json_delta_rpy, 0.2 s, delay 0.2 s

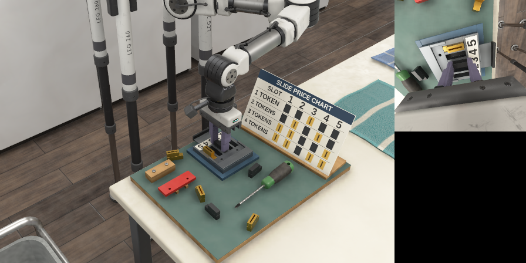R 650 -138 55, 1 1 -100, -99 -14 -1, 32. Camera 1483 -721 915, -66 41 -63, 52 85 0

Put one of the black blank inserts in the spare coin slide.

{"arm": {"position": {"x": 0.0, "y": -0.1, "z": -0.8}, "grip": 0.00}}
